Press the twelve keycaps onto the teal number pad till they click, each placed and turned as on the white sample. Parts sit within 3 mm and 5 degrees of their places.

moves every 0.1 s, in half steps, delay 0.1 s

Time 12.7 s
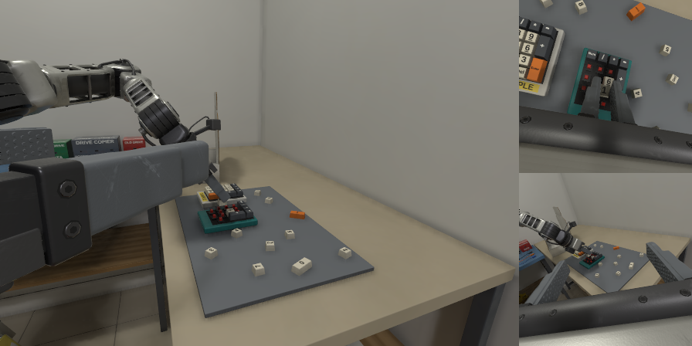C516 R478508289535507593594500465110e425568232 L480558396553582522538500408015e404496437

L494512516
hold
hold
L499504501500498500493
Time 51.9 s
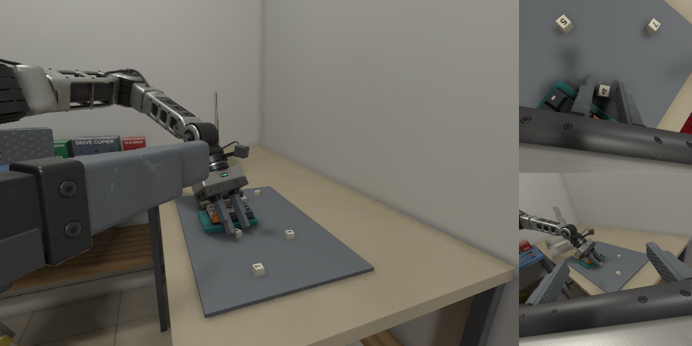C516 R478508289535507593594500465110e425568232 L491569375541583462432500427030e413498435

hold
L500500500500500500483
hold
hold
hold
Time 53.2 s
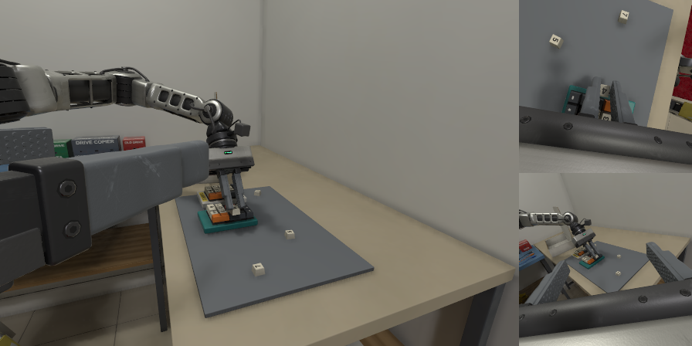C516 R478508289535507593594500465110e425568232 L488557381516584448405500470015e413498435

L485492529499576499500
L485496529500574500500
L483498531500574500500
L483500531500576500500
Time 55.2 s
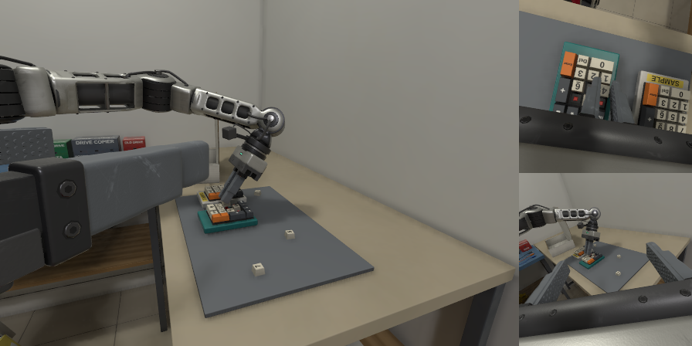C516 R478508289535507593594500465110e425568232 L479563400448583480464500593014e438500420

L497526497
L494530498
L491538498
L494534498
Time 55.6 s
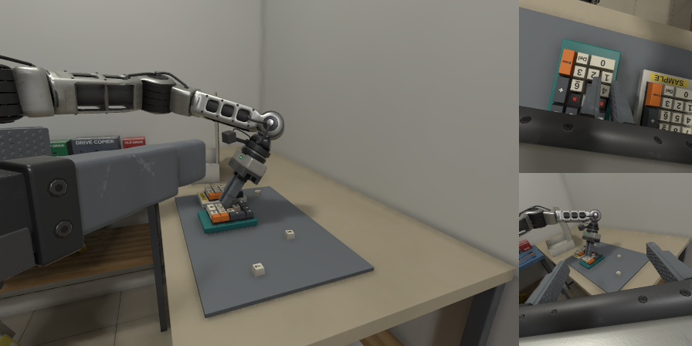C516 R478508289535507593594500465110e425567232 L479564399448583480464500593015e439501419

L496524499
L497512500
L500500500
L500498500
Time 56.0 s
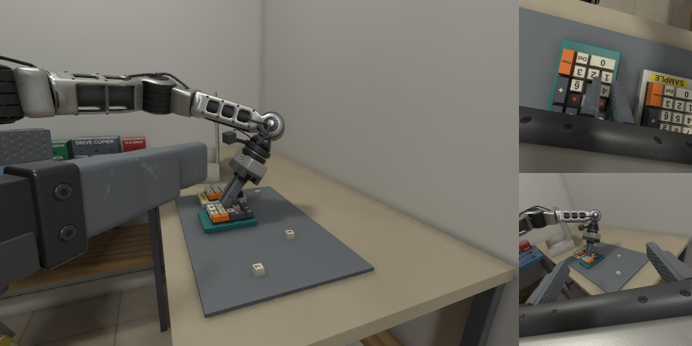C516 R478508289535507593594500465110e425568232 L479564399448583480464500593014e439501419

hold
hold
hold
L501498501500500500516
hold
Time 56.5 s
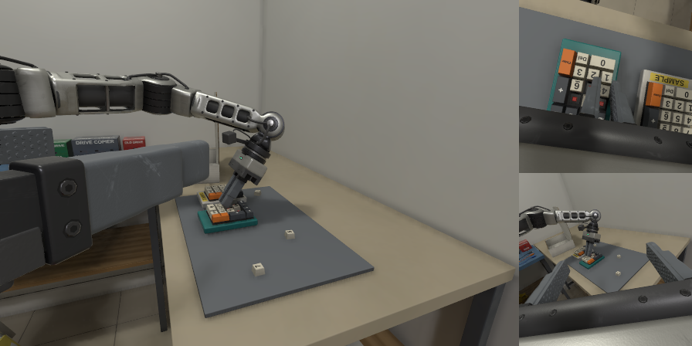C516 R478508289535507593594500465110e425568232 L479564400448583480464500593030e438501420

hold
hold
L502488491500494500500
L508466475500482500500
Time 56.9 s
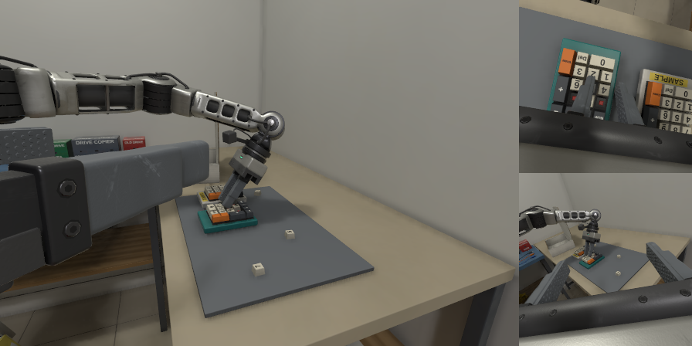C516 R478508289535507593594500465110e425568232 L480563399448583479462500593030e438501420

L518458452500462500500
L529466425500440500500e495484503
L536480409500424500500e489490509
L538490403499418501500e487498512
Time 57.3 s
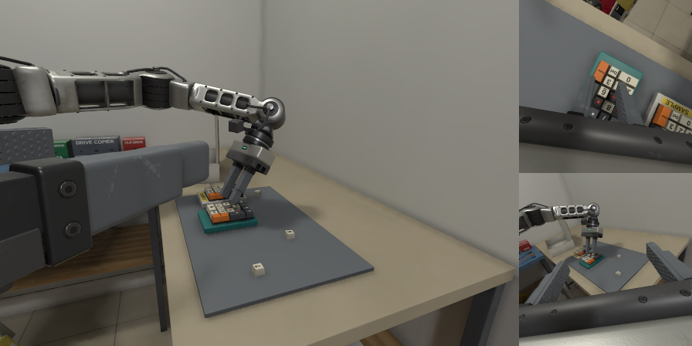C516 R478508289535507593594500465110e425568232 L485556384461583461429500570030e437498421

L541500403497418500500e487500512
L541506403499418499500e488496511
L541512403499418499500e491494508
L541518405499418499500
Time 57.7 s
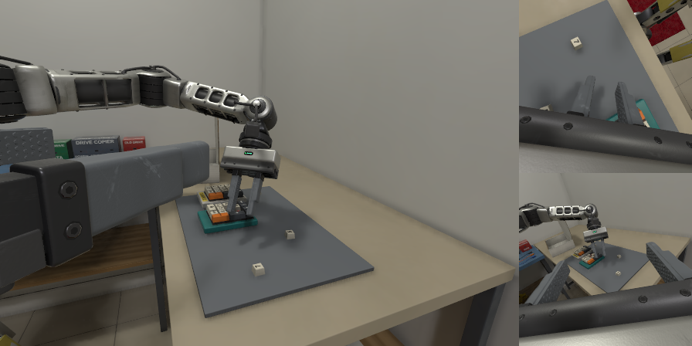C516 R478508289535507593594500465110e425568232 L495557360494583444400500510030e435497423

L540528410499422499500
L538540418499428499500
L527546439499446499500
L514546467499470499500
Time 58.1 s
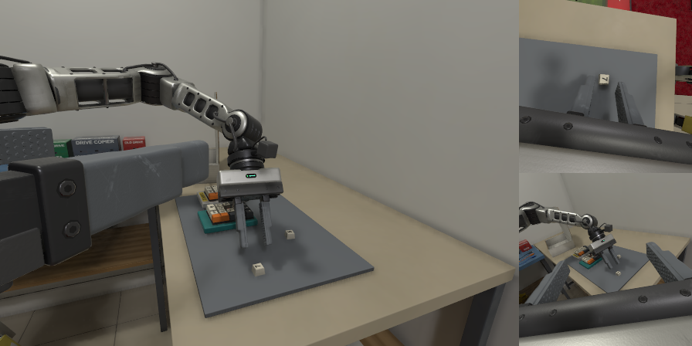C516 R478508289535507593594500465110e425568232 L501565345520583447406500465030e438495419

L503534487499488499500
L500518497
L501504499
hold
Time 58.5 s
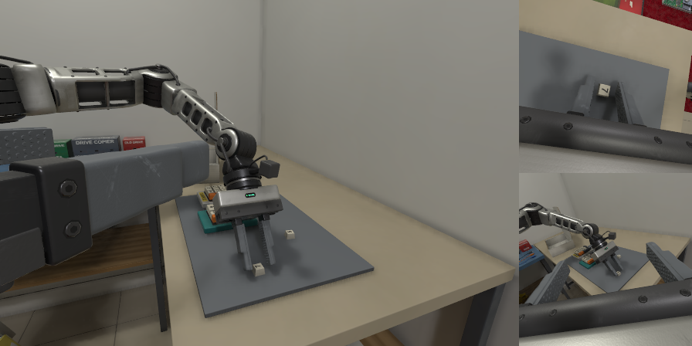C516 R478508289535507593594500465110e425568232 L502569344522582447408500462030e440497418

hold
L500500500500500500482
hold
hold
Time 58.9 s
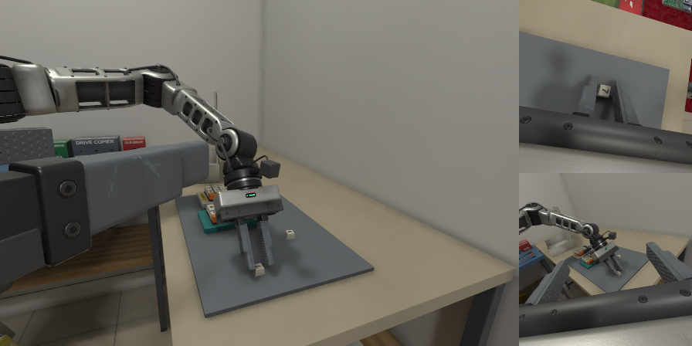C516 R478508289535507593594500465110e425568232 L502569344522582447408500462015e440497418

hold
L499490504500492500500
L498470514500480500500e482460511
L496460523500466500500e475442513
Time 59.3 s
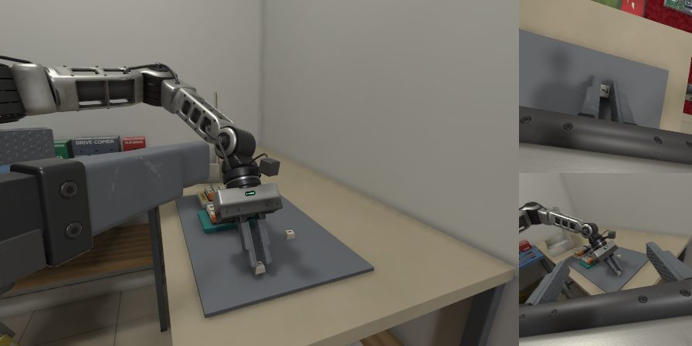C516 R478508289535507593594500465110e425568232 L501566346525582449410500455015e438493419

L495468533500452500500e472438510
L494478537500444500500e472450510
L491484537500440500500e473486519
L492486539500438500500e473520527
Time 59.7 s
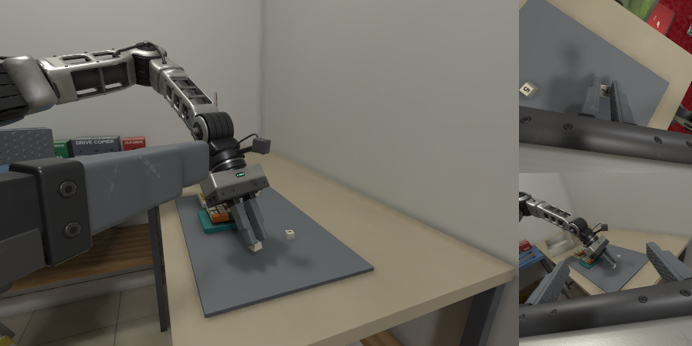C516 R478508289535507593594500465110e425568232 L500560353543582463434500425015e432484422

L494490543500436500500e476534527
L492490549500430500500
L490490553500422500500
L490492553500420500500
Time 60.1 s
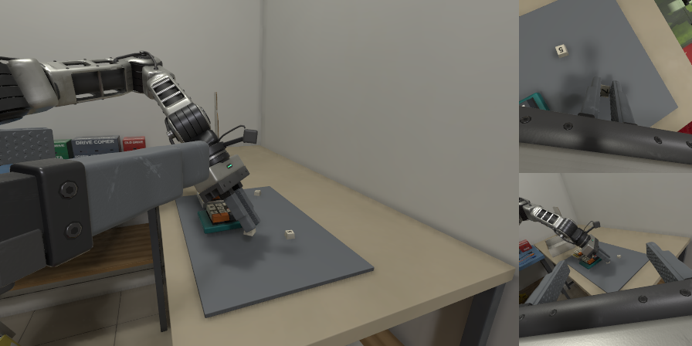C516 R478508289535507593594500465110e425568232 L498558363556582489480501402015e429489426

L488494553500420500500e518496486
L486496555500420500500e523494483
L485496553500420500500e526494480
L485498553500420500500e527498479
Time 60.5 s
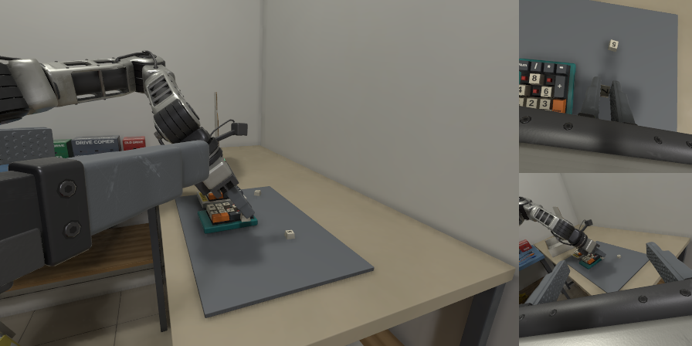C516 R478508289535507593594500465110e425568232 L495557375553582522539500408015e433489423

L485498553500420500500e524502482
L483498555500420500500e524500479
L482500554500420500500
L482502551500422500500e519498482
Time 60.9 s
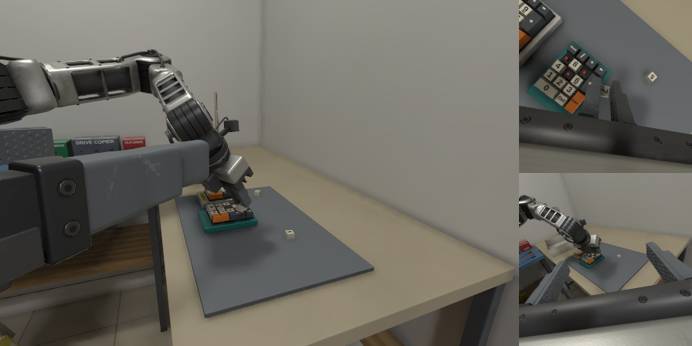C516 R478508289535507593594500465110e425568232 L492556387531582548584500446015e438489419

L482502551500422500500e517498483
L482502551500422500500e513504488
L482504548500422500500
L483508544500430500500
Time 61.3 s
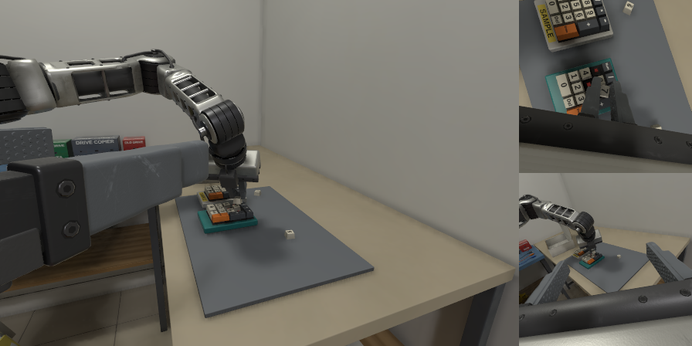C516 R478508289535507593594500465110e425568232 L487557399495582557600500509015e441490416

L485510535500440500500
L489512525500458500500
L494512516500474500500
L498508509500488500500
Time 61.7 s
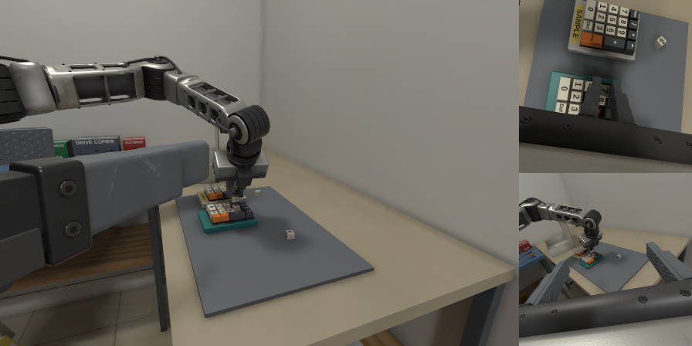C516 R478508289535507593594500465110e425568232 L485559403480582553594500535015e441493416

hold
hold
L499504499
L496508499500502500500
L497512500
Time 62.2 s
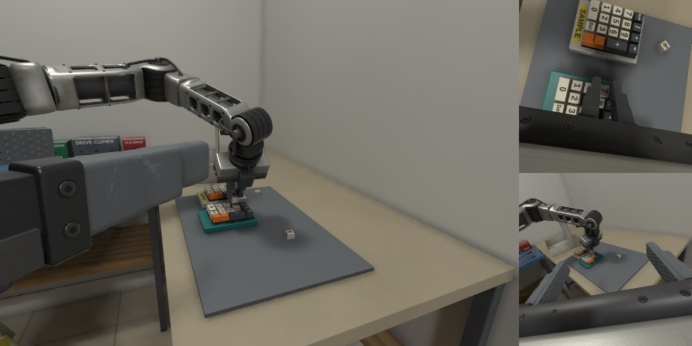C516 R478508289535507593594500465110e425568232 L485560404479582553593500536015e441494416

L500514500
L500510500
hold
hold
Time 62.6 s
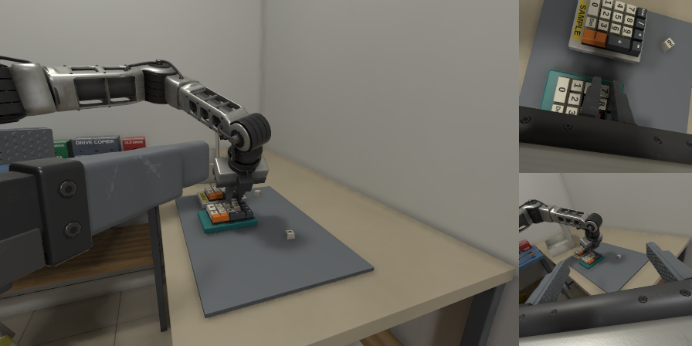C516 R478508289535507593594500465110e425568232 L485562404480582553593500536015e442495416

L500500500500500500515
hold
hold
hold
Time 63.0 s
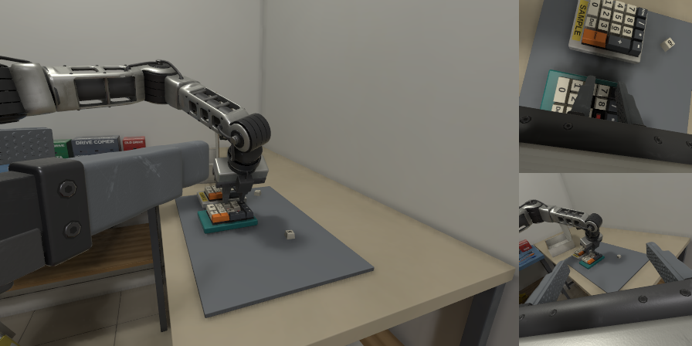C516 R478508289535507593594500465110e425568232 L485562404480582553593500536030e442495416

L501498501500502500500
L507488517500510500500
L516480539503522500500
L531484568503538500500
L541494592503552500500
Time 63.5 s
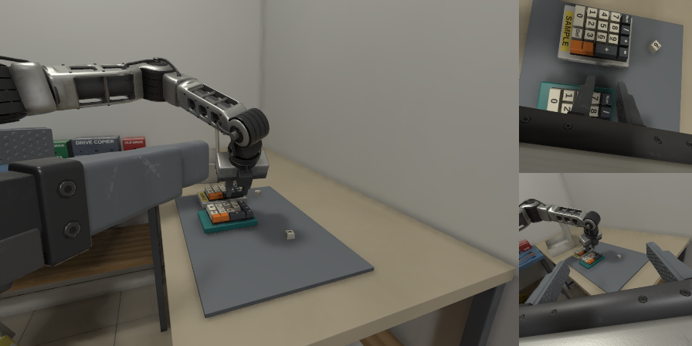C516 R478508289535507593594500465110e425568232 L489559412489582557598500520030e438493419

L546504605503558500500e453496538
L546512602503558500500e453500535
L542524588503550500500e463506526
L532534569503540500500
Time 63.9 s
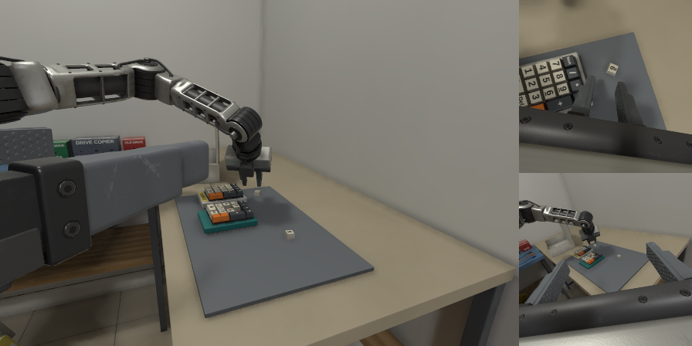C516 R478508289535507593594500465110e425568232 L498562433512581558598500480030e429493426

L520536544501526499500
L508532521500512500500
L503518505500504500500
hold
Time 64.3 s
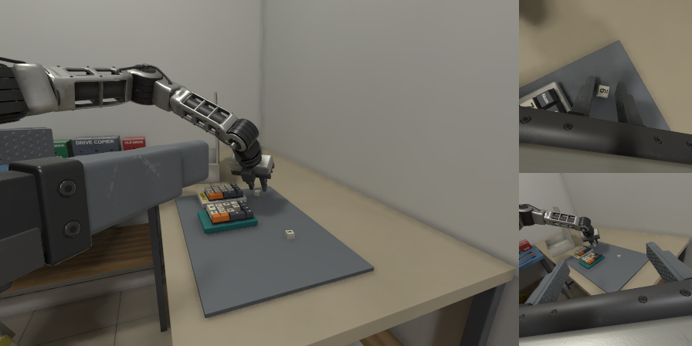C516 R478508289535507593594500465110e425568232 L501568439519580557595501468030e427496428

hold
L500500500
L500500500499500499483
hold
L500500500500500500500
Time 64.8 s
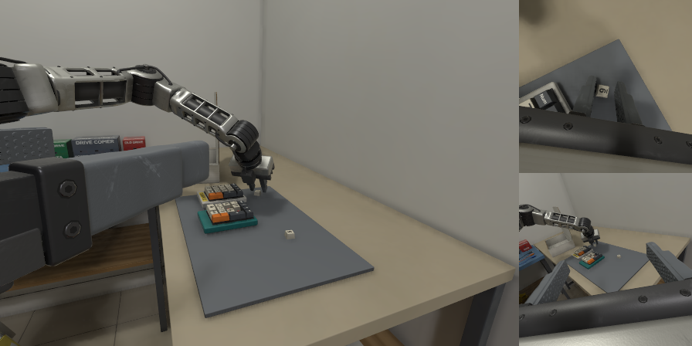C516 R478508289535507593594500465110e425568232 L501568439519580556595500468015e427496428

hold
L501498499500502500500
L499480492500512500500
L497462482500526500500
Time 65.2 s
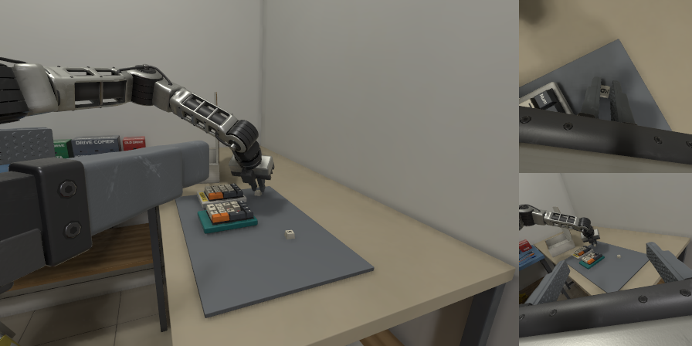C516 R478508289535507593594500465110e425568232 L501568439520580556594500466015e426495429

L494460468500548500500
L493468456500568500500
L491478450500576500500
L491484447500576500500
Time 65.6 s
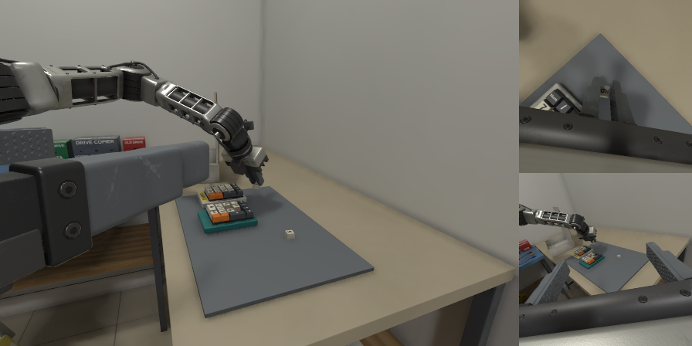C516 R478508289535507593594500465110e425568232 L500560431541580543573500432015e412494435

L491488447500576500500
L491490447500578500500
L491494447500578500500
L490494448500576500500
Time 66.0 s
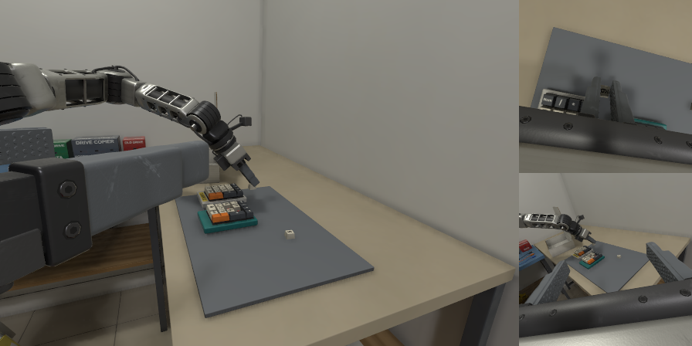C516 R478508289535507593594500465110e425568232 L498557419558580514524500403015e400497438

L488496447500578500500
L488498447500578500500
L487500448500578500500
L485500447501578499500
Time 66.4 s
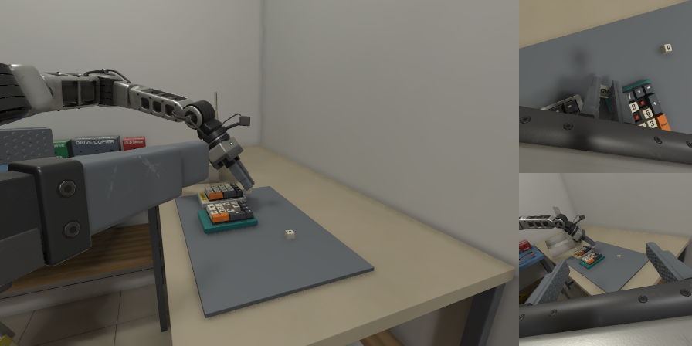C516 R478508289535507593594500465110e425568232 L495557408556580481468500405015e396499439

L484500446501578499500
L484502449500578500500
L486506453500572500500
L486508458500562500500e547490489
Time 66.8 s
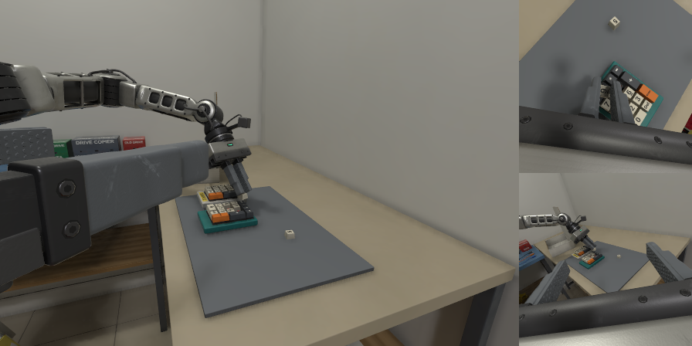C516 R478508289535507593594500465110e425568232 L491557396534580451418500443015e403499438

L490510469500546500500e538492491
L495510482500530500500
L497510492500514500500
hold
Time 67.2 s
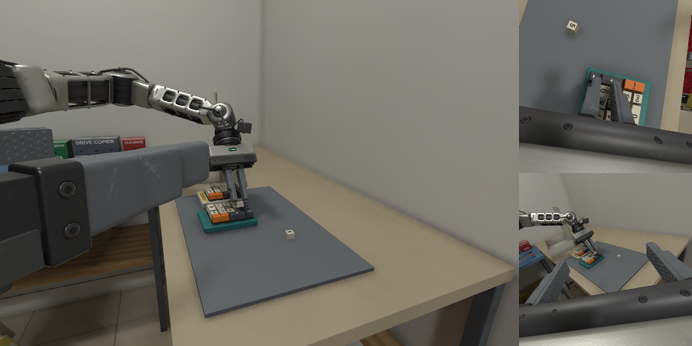C516 R478508289535507593594500465110e425568232 L490559391522580444407500464015e409498436

hold
L500504500
L500508500500498500500
L500514500
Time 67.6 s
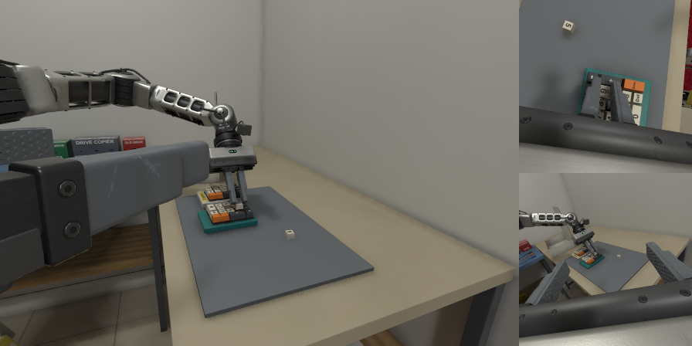C516 R478508289535507593594500465110e425568232 L490560391522580444407500464015e409498436

L499516501
L500512500
L500504500
hold
